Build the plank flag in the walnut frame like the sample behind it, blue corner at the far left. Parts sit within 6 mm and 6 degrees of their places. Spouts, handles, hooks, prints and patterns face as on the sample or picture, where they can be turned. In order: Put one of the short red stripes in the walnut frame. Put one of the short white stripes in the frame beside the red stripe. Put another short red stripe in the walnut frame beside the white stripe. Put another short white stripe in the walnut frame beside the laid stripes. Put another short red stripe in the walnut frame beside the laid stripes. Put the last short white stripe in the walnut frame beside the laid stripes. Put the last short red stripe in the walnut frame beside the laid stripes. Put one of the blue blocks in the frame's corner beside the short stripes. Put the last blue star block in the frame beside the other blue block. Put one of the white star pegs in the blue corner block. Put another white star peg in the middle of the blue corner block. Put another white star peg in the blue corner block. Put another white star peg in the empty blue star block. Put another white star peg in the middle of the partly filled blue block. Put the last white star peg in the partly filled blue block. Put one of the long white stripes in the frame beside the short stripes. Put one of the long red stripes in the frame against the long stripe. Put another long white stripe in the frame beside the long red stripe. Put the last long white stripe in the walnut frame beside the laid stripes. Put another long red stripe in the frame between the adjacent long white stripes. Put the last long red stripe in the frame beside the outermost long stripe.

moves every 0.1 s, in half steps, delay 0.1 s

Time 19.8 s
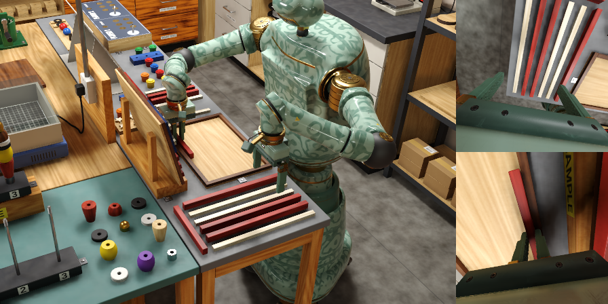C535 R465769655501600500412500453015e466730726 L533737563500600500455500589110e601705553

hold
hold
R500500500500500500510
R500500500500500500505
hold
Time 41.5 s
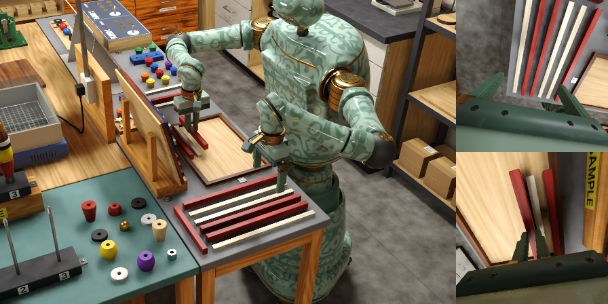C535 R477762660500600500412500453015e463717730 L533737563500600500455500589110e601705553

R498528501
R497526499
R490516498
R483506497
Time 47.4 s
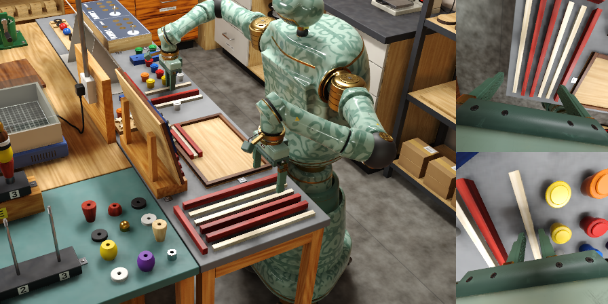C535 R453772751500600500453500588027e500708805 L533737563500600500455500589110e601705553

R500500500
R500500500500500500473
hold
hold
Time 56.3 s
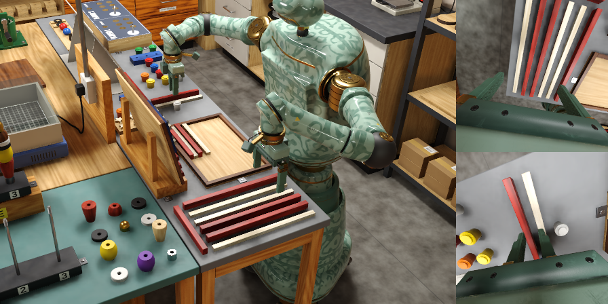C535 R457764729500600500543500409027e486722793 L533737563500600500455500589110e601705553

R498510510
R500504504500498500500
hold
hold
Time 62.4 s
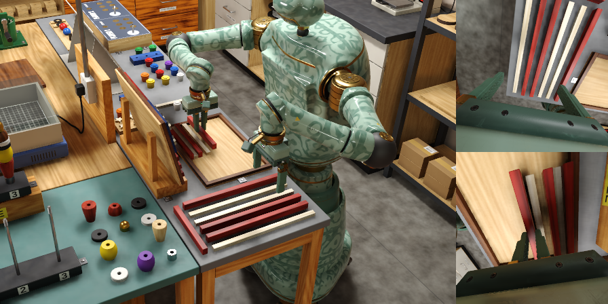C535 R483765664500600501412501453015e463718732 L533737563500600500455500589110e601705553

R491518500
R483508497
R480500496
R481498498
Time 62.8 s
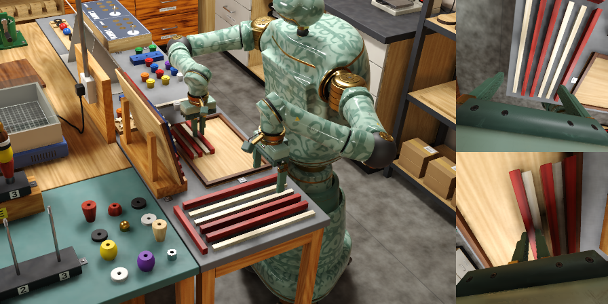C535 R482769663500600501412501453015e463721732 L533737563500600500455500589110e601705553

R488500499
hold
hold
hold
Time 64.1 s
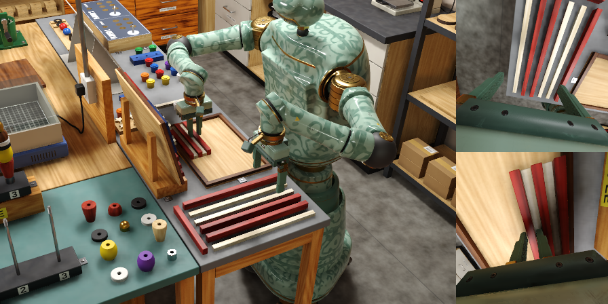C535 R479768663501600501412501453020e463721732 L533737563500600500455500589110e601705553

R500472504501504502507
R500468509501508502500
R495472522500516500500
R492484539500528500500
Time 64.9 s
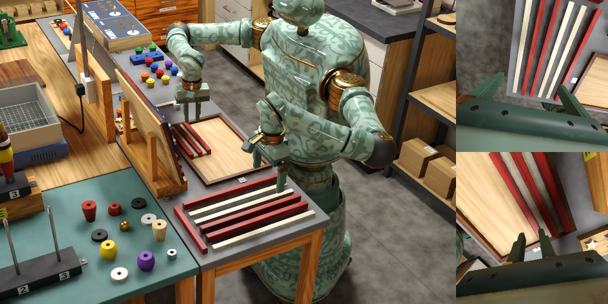C535 R476761675500600500402500482027e462713743 L533737563500600500455500589110e601705553

R489500556502540499500
R489500556502538499500
R488500554500538500500
R488500554500540500500
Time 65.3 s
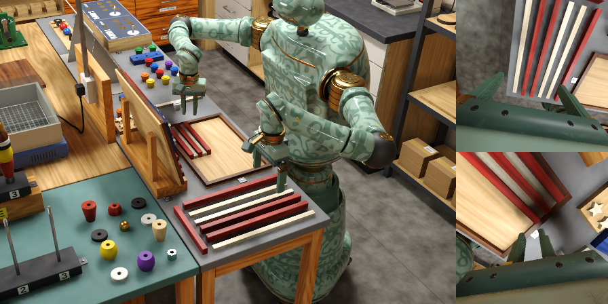C535 R474761687500600500401500511027e464711756 L533737563500600500455500589110e601705553

R487500557502540499500
R487500557502540499500
R489500556500540500500
R489500556500538500500
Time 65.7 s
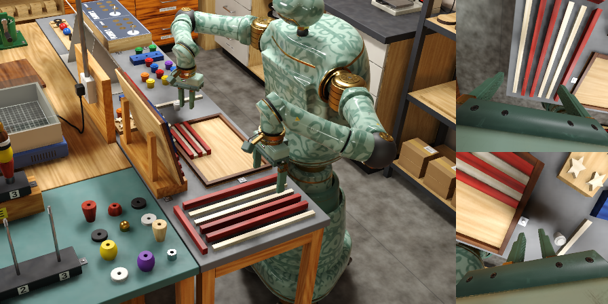C535 R471761699500600500408500540027e468709769 L533737563500600500455500589110e601705553

R489500556500538500500
R488500554500540500500
R487500555502540499500
R489500556502540499500
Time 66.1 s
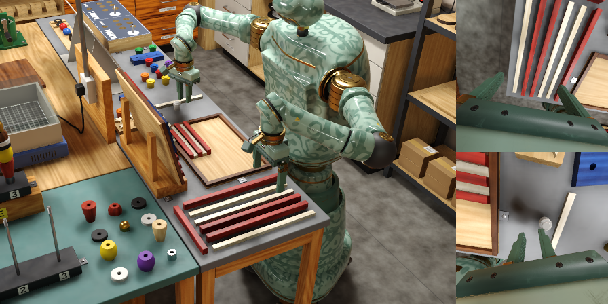C535 R468761710500600499424501565027e475708781 L533737563500600500455500589110e601705553

R489500556501540502500
R489500556501538502500
R489504547500532500500
R493512532500522500500
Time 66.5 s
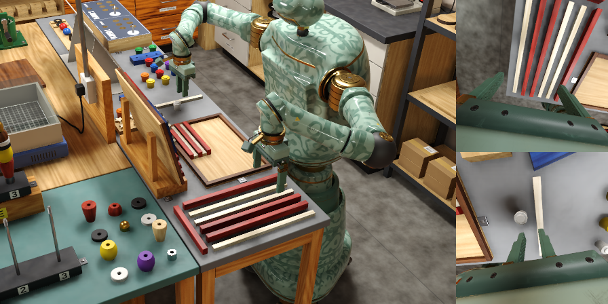C535 R466762722500600500446500584027e482708791 L533737563500600500455500589110e601705553

R497514517502512499500
R500508509502506499500
R500504504500504500500
hold
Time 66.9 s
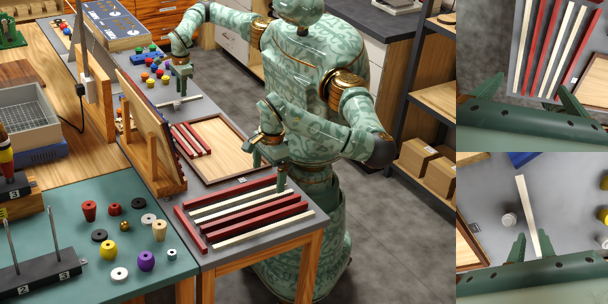C535 R465764726501600500454500589027e486708794 L533737563500600500455500589110e601705553

hold
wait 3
R498508501
R498518501
R498528501
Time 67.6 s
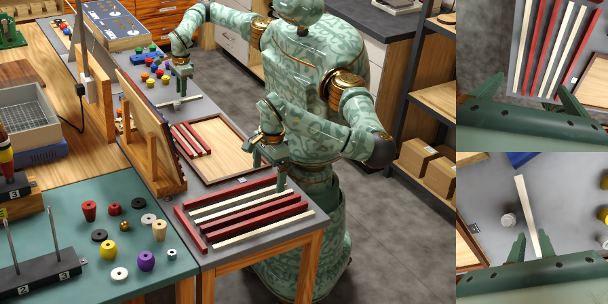C535 R465765726500600500454500589027e486708795 L533737563500600500455500589110e601705553

R501534502
R503530501
R502522499
R500512500
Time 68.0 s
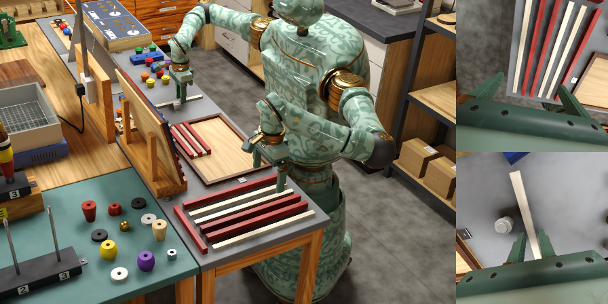C535 R464771726501600500454500589027e486710794 L533737563500600500455500589110e601705553

hold
hold
R500500500501500502473
hold
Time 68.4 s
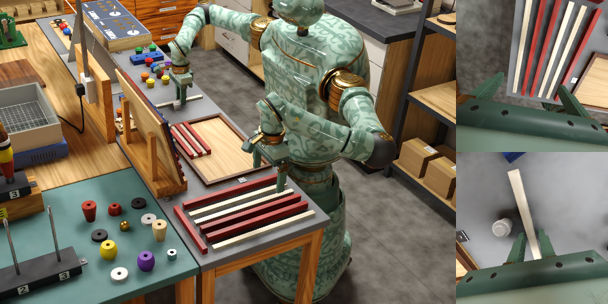C535 R464773726500600500454500589027e486711794 L533737563500600500455500589110e601705553

hold
R503498501
hold
R500492500
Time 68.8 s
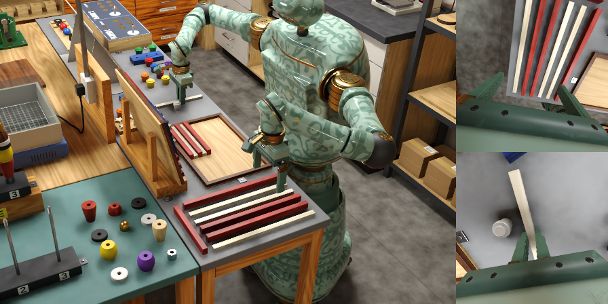C535 R464773726500600500454499589015e486711794 L533737563500600500455500589110e601705553

R500484500
R500476500
R501468502
R502460499500498500500
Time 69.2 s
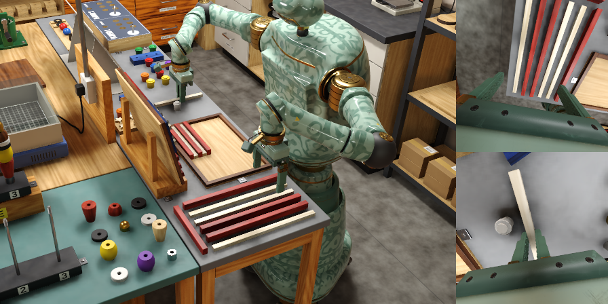C535 R464770726500600500454500589015e486710794 L533737563500600500455500589110e601705553

R505462493499494498500
R509472478500482500500
R513484463500472500500
R517492452500466500500
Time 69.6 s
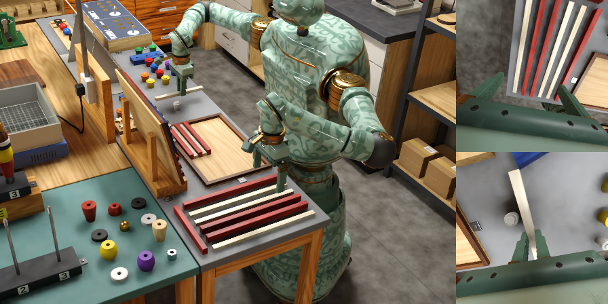C535 R465763724500600500449500586015e485708793 L533737563500600500455500589110e601705553

R518496449500464500500
R519500451500462500500
R519500451499462498500
R520498448499462498500
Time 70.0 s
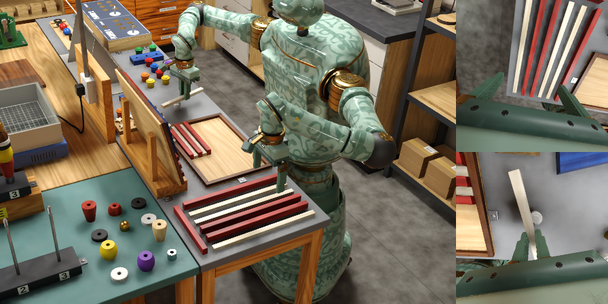C535 R469762713500600500428500569015e477709785 L533737563500600500455500589110e601705553

R518498449500464500500
R519500451498464501500
R519500451498464501500
R519498451500464500500
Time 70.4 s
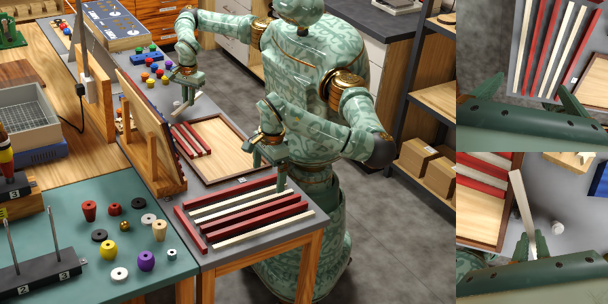C535 R473762703500600500412500547015e471710774 L533737563500600500455500589110e601705553

R519498451500462500500
R518498449500462500500
R518500449499464498500
R519500451497464499500
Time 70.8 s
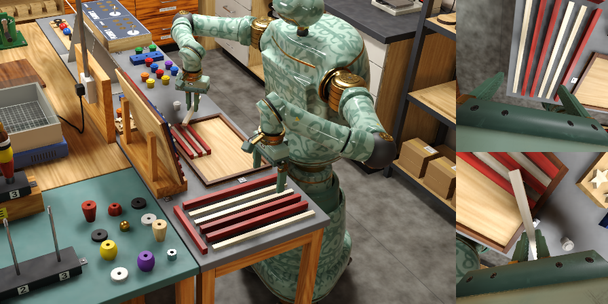C535 R477762692500600501402500520015e466711762 L533737563500600500455500589110e601705553

R519500451498462501500
R519498451498462501500
R520498448500464500500
R518498449500464500500
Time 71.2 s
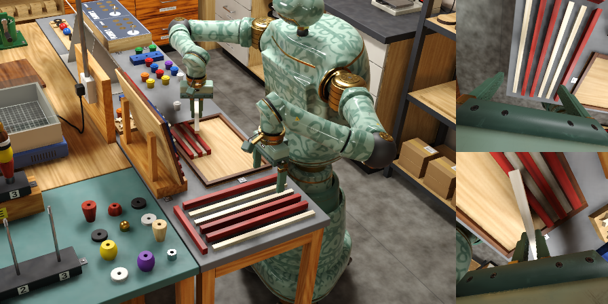C535 R481762681500600500400500492015e463712751 L533737563500600500455500589110e601705553

R519498451498462501500
R520500453498464501500
R519502456500466500500
R511508468500476500500
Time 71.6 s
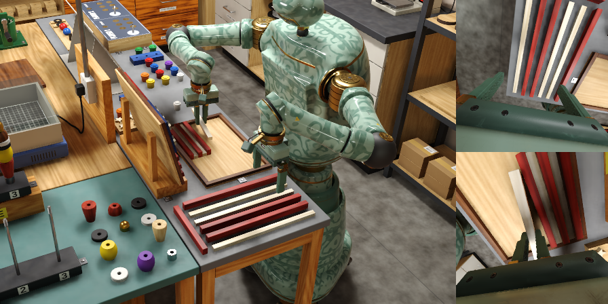C535 R485762670500600500406500466015e462714738 L533737563500600500455500589110e601705553

R507514481498486501500
R503512492
R503506496499498498500
hold
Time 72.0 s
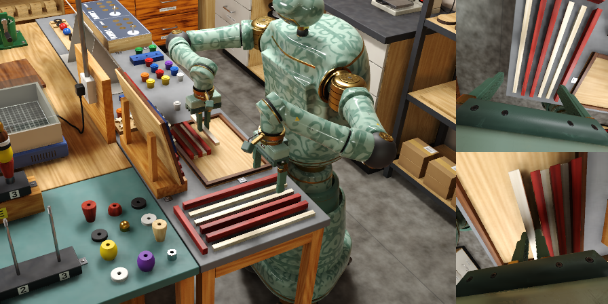C535 R486764665500600500411500454015e463716733 L533737563500600500455500589110e601705553

R501500502500500500500
hold
hold
R500500500
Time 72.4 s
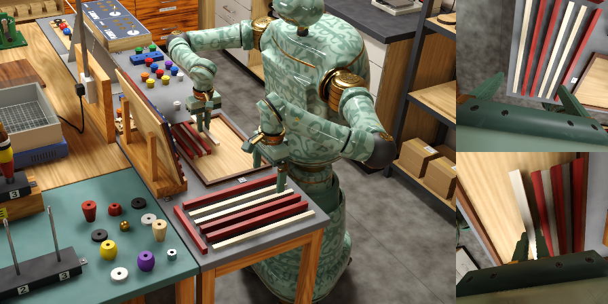C535 R486765665501600500411501454015e463717733 L533737563500600500455500589110e601705553

hold
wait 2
R502508499e502514499
R502516499
R502524499501498502500
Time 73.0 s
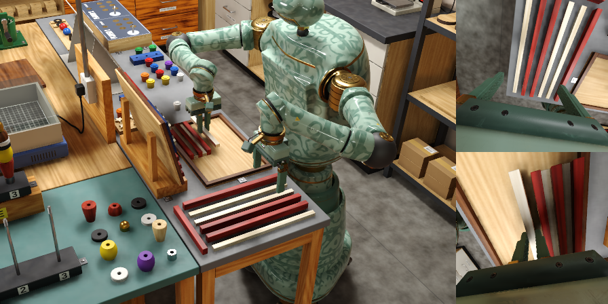C535 R486766665501600500411501454015e463718733 L533737563500600500455500589110e601705553

R500526500
R500520504500500500500
R497512508
R497504508
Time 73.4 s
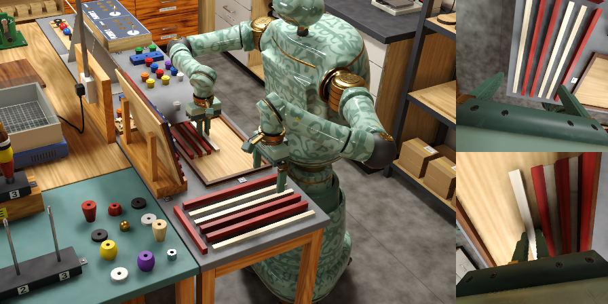C535 R486771665500600501412501453015e464722733 L533737563500600500455500589110e601705553

R499502503
hold
hold
hold
R501500502500500500510 L492502497500508500460
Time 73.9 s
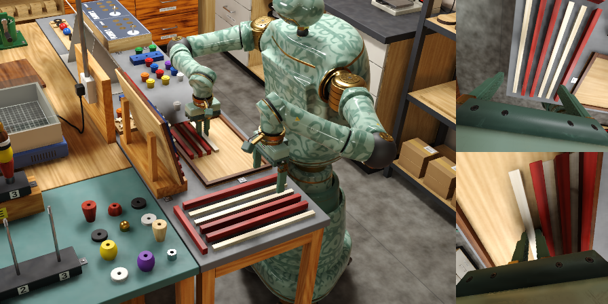C535 R486772666500600501412501453015e464723734 L533737563500600500455500589110e601705553

R501498502500500500505 L481506493500518500460
R501490502 L471512490500526500460
R500480500 L463514487500534500460
R500470500 L459514484501536502460
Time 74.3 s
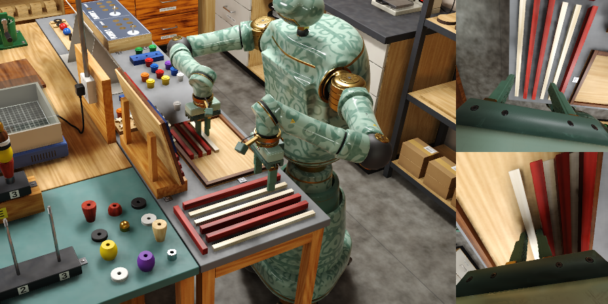C535 R486771666500600501412501453020e463722734 L529738562501600500465500594070e597706552

R501462502500500500540 L459514484499538503460
R499458507500504500500 L459514484498538501489
R497458517500512500500 L460516486498538501500
R490466536500522500500 L459516484501538502500
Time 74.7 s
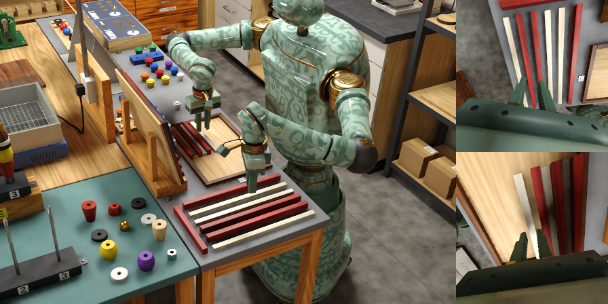C535 R486764666500600501411500454020e462716734 L520741558501600500493500600024e589710553

R486472553500532500500e500476555 L459514484501538502500e463512507
R483476561500538500500 L458514487498538501500
R483478561500540500500 L458514487498536501500
R483478561502540499500 L459516484499536503500
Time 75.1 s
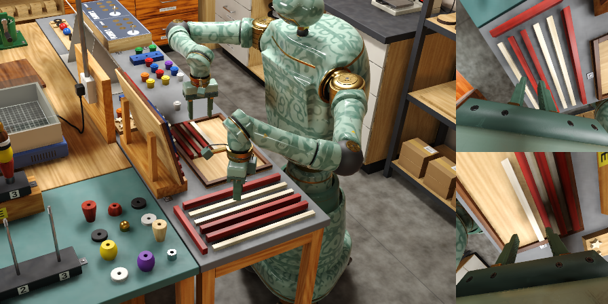C535 R483757676500600500403500474060e462710745 L511745555500600500521500598024e580713554

R483480561502538499500 L459514484499538503500
R483480561500538500500 L460514486498538501500e460510515
R483478561500538500500 L460514486498538501500
R483478561502540499500 L459514484501538502500
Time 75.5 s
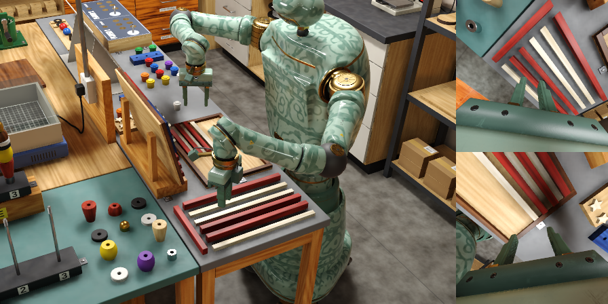C535 R479753689500600500400500503060e465705760 L502748551500600500547500588024e571716557

R483480561502540499500 L459516484501538502500
R483480561503538501500 L457514485499536503500
R483478561501538502500 L457512485498536501500
R483478561500538500500 L459512484498538501500
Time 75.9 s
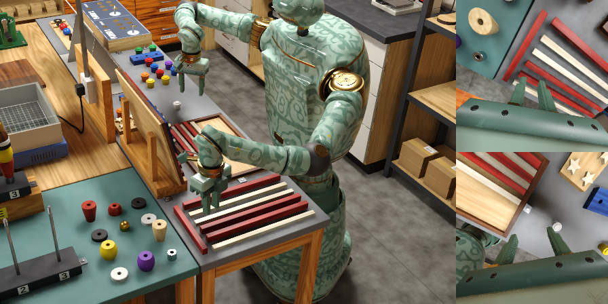C535 R475748702500600500405500532060e471701774 L493752548500600501570500572024e561719562

R483478561502538499500 L460514486499538503500
R483478561502538499500 L465522488499532503500
R482478560500540500500 L472530489498526501500
R483478561500540500500 L484534494498514501500
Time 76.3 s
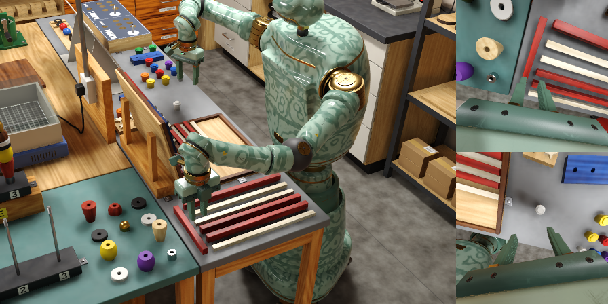C535 R471744715500600500419500558060e479699786 L484755545500600501586500551024e550720568

R483478561503538501500 L495534498
R485478561503538501500 L501524497
R483480557500538500500 L501512497
R487484546500530500500 L500504500
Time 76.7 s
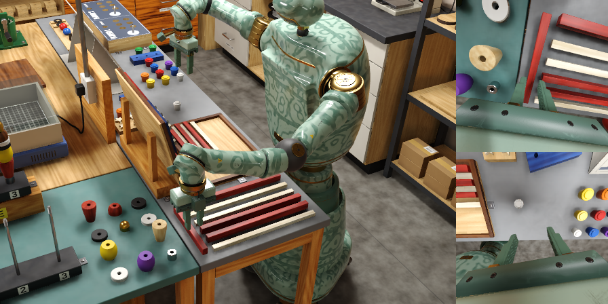C535 R467739728500600500439500579060e487700796 L482763544500600500589500545024e548723571

R491490533502520499500
R497494517503510501500
R497496508501506502500
hold
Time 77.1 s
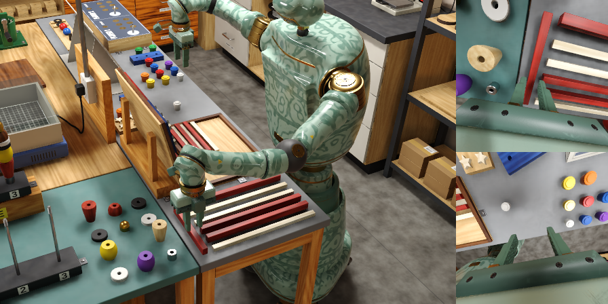C535 R465737736500600500453500588060e492701799 L482763544500600500589500545024e548724571

R501498502
hold
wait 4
L503498501
hold
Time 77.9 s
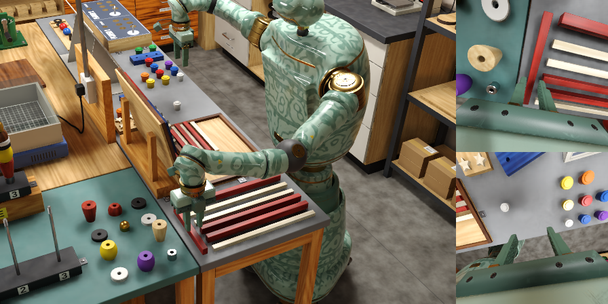C535 R465737736500600500454500589060e492702800 L482763544500600500589500545024e548723571

hold
hold
L498502505
L494506512
L493508512498500501500
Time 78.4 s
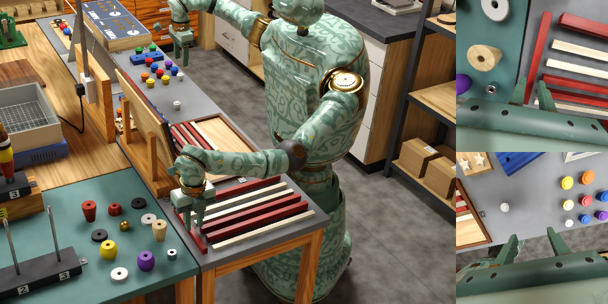C535 R465737736500600500454500589060e492702800 L482763544500600500589500545024e548724571

L494506510
L497504508
L498502505
hold
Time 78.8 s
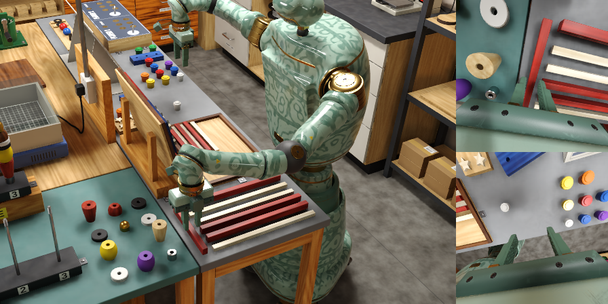C535 R465737736500600500454500589060e492702800 L480765546499600499589501545024e548725571

hold
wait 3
L501508502
L500516500
L500518500
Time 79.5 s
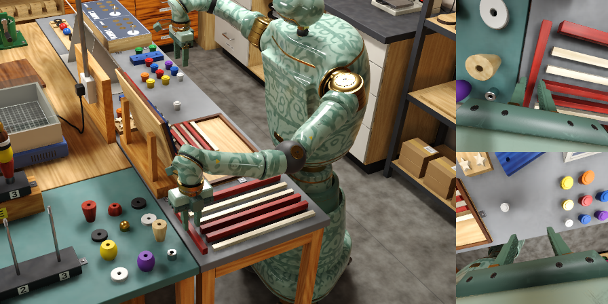C535 R465737736500600500454500589060e492702800 L480766546499600499589501545024e548725571

L500516500
L503510501
L503504501
hold
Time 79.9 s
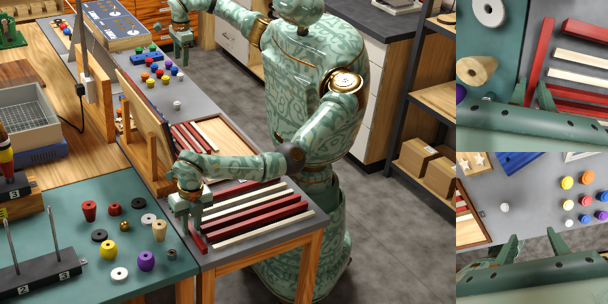C535 R465737736500600500454500589060e492702800 L480769547499600500589501545024e548727572

L500500500
L500500500500500500476
hold
hold
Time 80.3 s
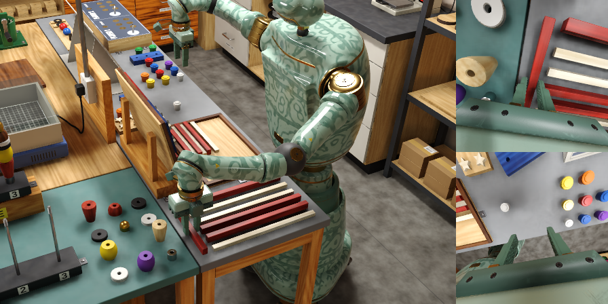C535 R465737736500600500454500589060e492702800 L480769547499600500589501545015e548727572

hold
L500496500
L500492500
L501484502
L503474501
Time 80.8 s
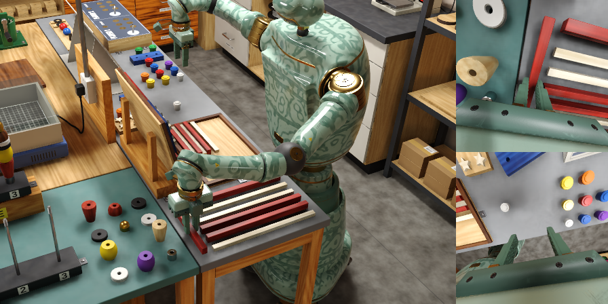C535 R465737736500600500454500589060e492702800 L480769547499600500589501545015e548727572

L503466501
L504460505
L511460514
L532470540
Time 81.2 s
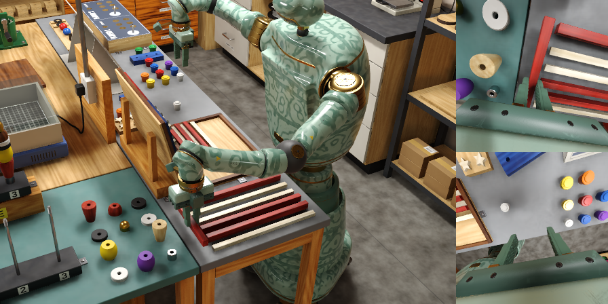C535 R465737736500600500454500589060e492702800 L481761547499600499589501545015e548724571

L552482566
L560494584
L556498593
L542500602
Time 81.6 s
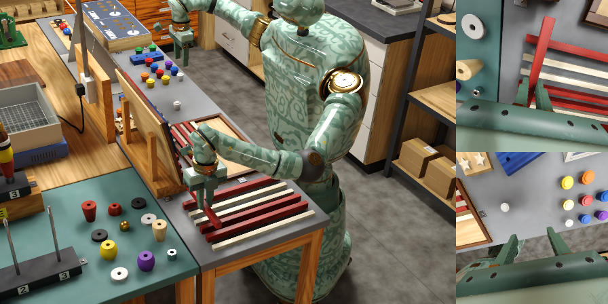C535 R465737736500600500454500589060e492702800 L491758562498600498589502545015e559727564

L528502609
L517502609
L509500611e478496509
L505498611e466496516
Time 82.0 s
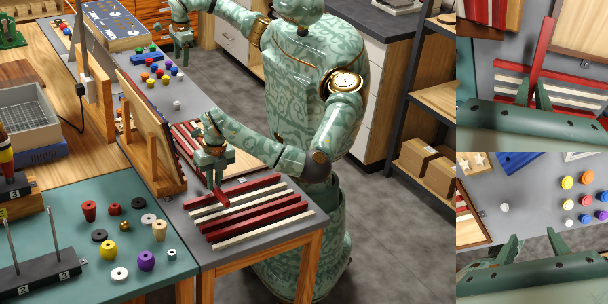C535 R465737736500600500454500589060e492702800 L496758584499600499589502545015e563726562

L501498613e458494523
L498498612e451492528
R501500502 L498500612e446492535
L495500609e444492540
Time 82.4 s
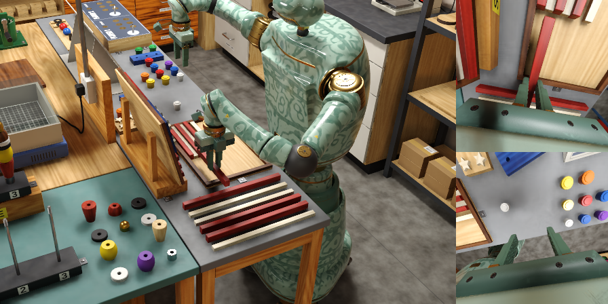C535 R465737736500600500454500589060e492702800 L496758608499600499589501545015e555724566

L495498609500498500500e440492546
L495498609
L495500609
L495500609
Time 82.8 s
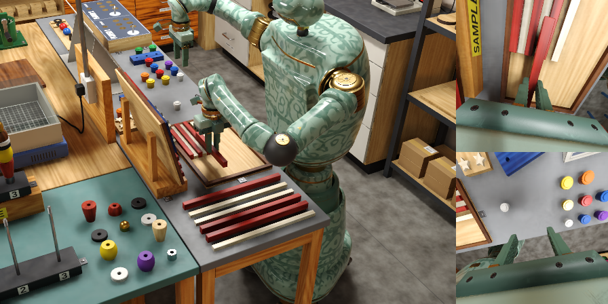C535 R464737736500600500454500589060e492702800 L495759631499600499589501546015e542722576

L496498611e445496571
L495498609e448498576
L494502603e455498577
L495508573e472504558
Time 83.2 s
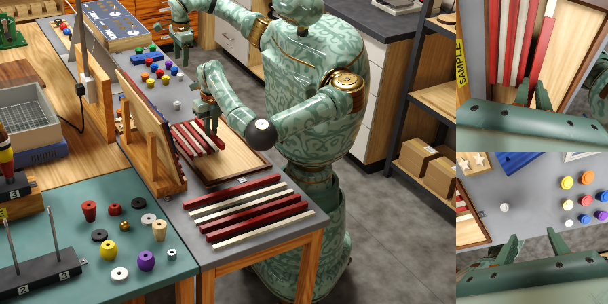C535 R464737736500600500454500589060e492702800 L494759655500600499589501546015e529720591

L500514542
L501514520
L500508509
hold
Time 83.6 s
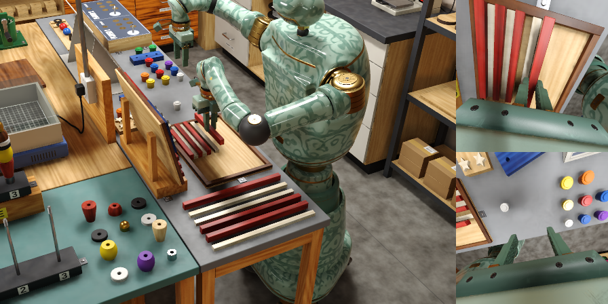C535 R464737736500600500454500589060e492702800 L493761663499600500589501546015e525722599

hold
hold
hold
hold
L504510500
